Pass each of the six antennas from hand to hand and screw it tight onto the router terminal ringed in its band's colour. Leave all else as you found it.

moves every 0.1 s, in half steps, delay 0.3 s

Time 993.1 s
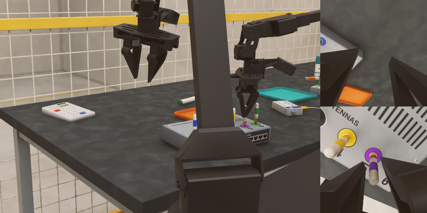C516 R555578510501600496509504599019 L491552488494598520418484555036

R498482501500644496500
R498482501500646496500
R499482503500648496500
R498482501500648496500
R498482501500648496500
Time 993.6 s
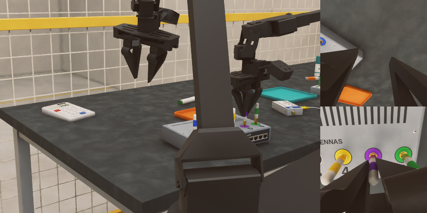C516 R555578510501600496584501555008 L491552488494598520418484555036

R498482501500646496500
R498482501500646496500
R498482501500648496500
R498482501500648496500
R500482500500648496500
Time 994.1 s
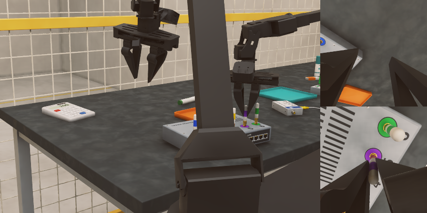C516 R555579510501600496587497450008 L491552488494598520418484555036

R500482500500646496500
R500482500500648496500
R500482500500648496500
R500482500500648496500
R500482500500646496500
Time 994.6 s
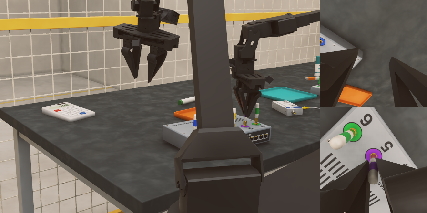C516 R555579510501600496494496400008 L491552488494598520418484555036

R499482498502646495500
R499482498502646495500
R499482498502646495500
R497482499501646497500
R497482499501646497500
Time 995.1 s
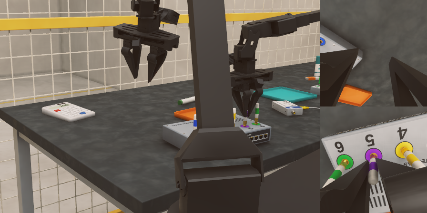C516 R556579510502600496404500472008 L491552488494598520418484555036

R497482499501630497511
R497482499501548502500
R497482499500454504500
R497482499500384509500
R497482497498358510500
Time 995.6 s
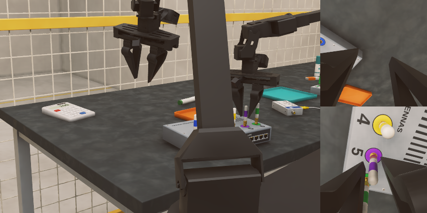C516 R556579510502600496413504550019 L491552488494598520418484555036

R495482498498352510500
R495482498498352510500
R495482498498352510500
R495480498498354510500
R495480498499354512500
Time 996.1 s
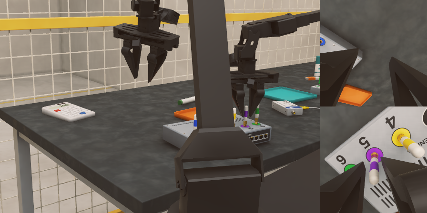C516 R556579510502600496409500459019 L491552488494598520418484555036

R495482498499354512500
R494482496499352512500
R494482496498352510500
R494482496498352510500
R495480498498352510500
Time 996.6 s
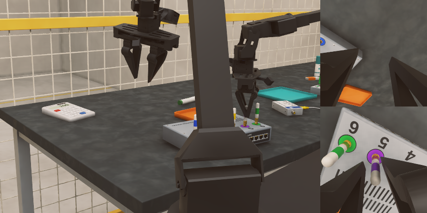C516 R556579510502600496495496400019 L491552488494598520418484555036

R492482497496352511500
R494482496496352511500
R494480496496352511500
R493480499499354512500
R493480499499354512500
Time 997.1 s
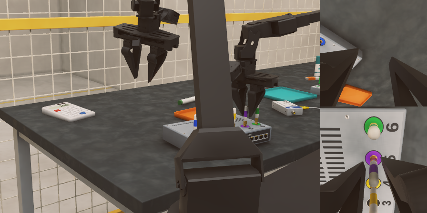C516 R556579510502600496588496452019 L491552488494598520418484555036

R493480499499354512500
R492480497499352512500
R494482496496352511500
R494480496496352511500
R492480497496362511500
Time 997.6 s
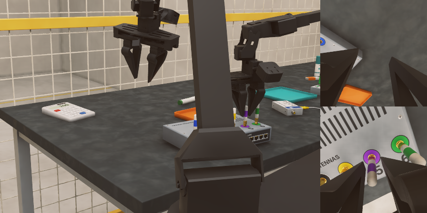C516 R556579510502600496576501565019 L491552488494598520418484555036

R493480499498402510500
hold
hold
hold
R493480499500548504481
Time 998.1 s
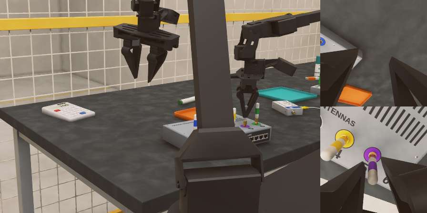C516 R556579510502600496511504599019 L491552488494598520418484555036

R493480499501598502500
R494480501502636499500
R494480501502646499500
R494480501502646499500
R495480502502648499500
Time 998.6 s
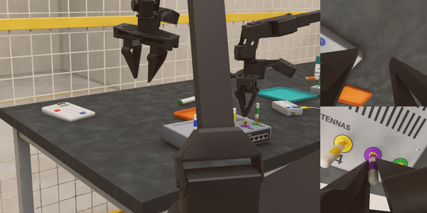C516 R556579510502600496552502585007 L491552488494598520418484555036

R495480502501646497500
R495480504501648497500
R497480503501646497500
R497480503501648497500
R497480503501648497500
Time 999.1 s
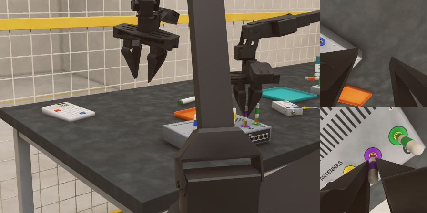C516 R556579509502600496600498492007 L491552488494598520418484555036

R497480503501648497500
R499480503501648497500
R499480503500648496500
R498480501500646496500
R498480501500646496500
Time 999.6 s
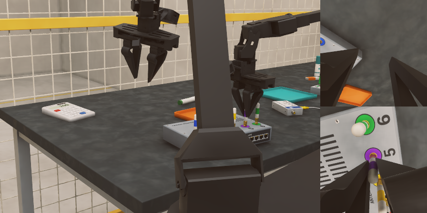C516 R555579510501600496537496407008 L491552488494598520418484555036

R497480499500646496500
R499480498500648496500
R499480498500648496500
R498480496501646497500
R498480496501646497500
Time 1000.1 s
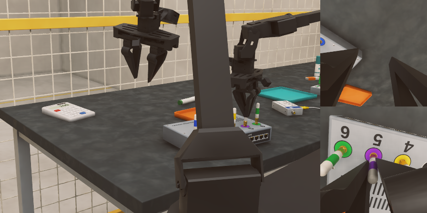C516 R555579510501600496433498426008 L491552488494598520418484555036

R497480497501646497500
R496480495501646497500
R496480495501630497511
R496480495501548502500
R494480496499452507500
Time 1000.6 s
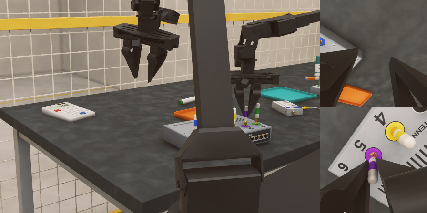C516 R556579510502600496407504537009 L491552488494598520418484555036

R494480496498384510500
R492480497499358512500
R494480496499354512500
R494480496499352512500
R494480496499352512500
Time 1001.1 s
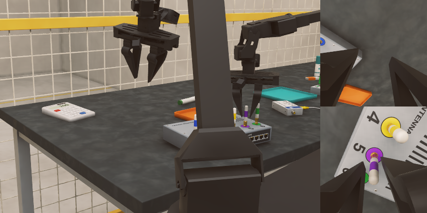C516 R556579510502600496400502492019 L491552488494598520418484555036

R494480496498352510500
R493480499498352510500
R493480499498352510500
R490480498497352512500
R490480498497354512500
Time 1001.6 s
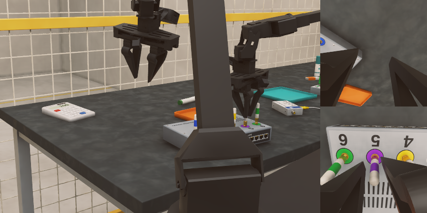C516 R556579510503600496463497407019 L491552488494598520418484555036

R490480498497354512500
R491480500497354512500
R493480499497352512500
R493480499497354512500
R493480499498354510500
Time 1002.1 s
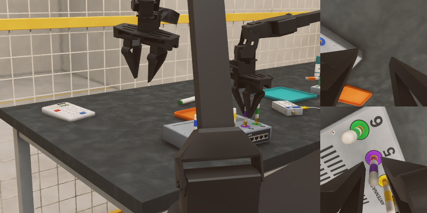C516 R556579510502600496567495426019 L491552488494598520418484555036

R493480499498354510500
R495480498498354510500
R493480499497352512500
R493480499497352512500
R493480499497352512500
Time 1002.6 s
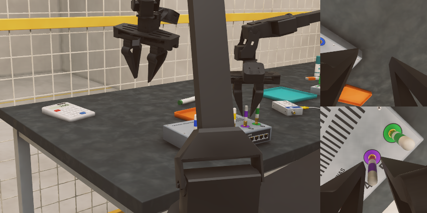C516 R556579510503600496599498516019 L491552488494598520418484555036

R495480498498354510500
R495480498498362510500
R495480498498404510500
R493480499499450507500
hold
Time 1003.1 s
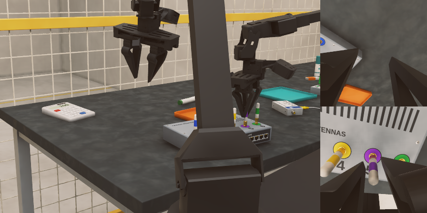C516 R556579510502600496531503595019 L491552488494598520418484555036

hold
R496480500499548503481
R496480500500598500500
R496480500502638499500
R496480500501646497500
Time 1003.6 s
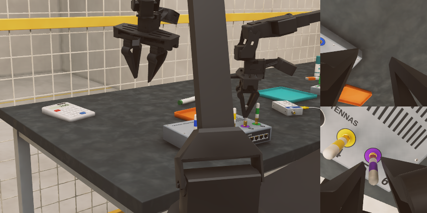C516 R556579510502600496523504597008 L491552488494598520418484555036

R496480500501646497500
R496480500501646497500
R496480500501648497500
R496480500501648497500
R496480502501648497500
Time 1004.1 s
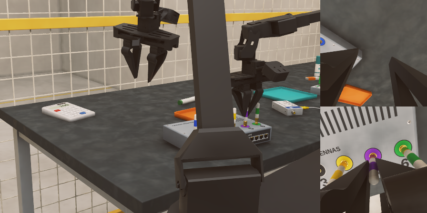C516 R556579510502600496594500535007 L491552488494598520418484555036

R498480501503646497500
R498480501503646497500
R498480501503646497500
R498480501501648497500
R498480501501648497500
